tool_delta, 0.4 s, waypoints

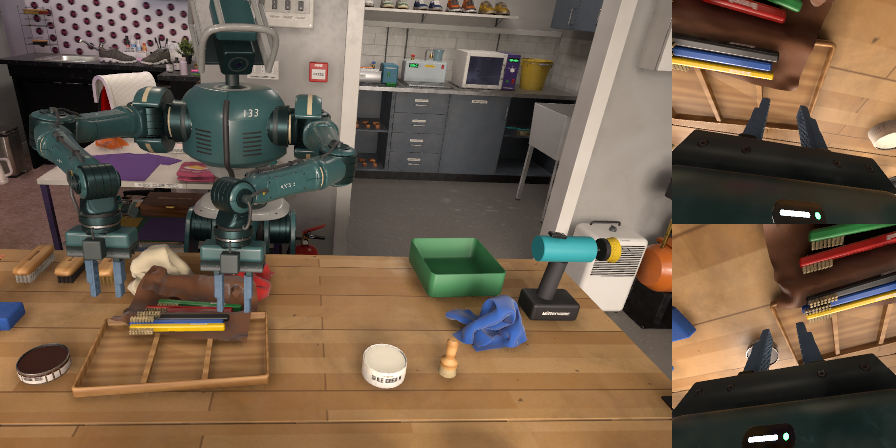R -405 507 736, 0 99 -14, 100 0 3, 34. L -163 516 718, 1 98 -19, 100 0 2, 39. Base. Camera 604, 2 43 90, 100 -6 0

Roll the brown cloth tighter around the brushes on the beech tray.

R517508550498507485495 L508501552501498499491 B500500500
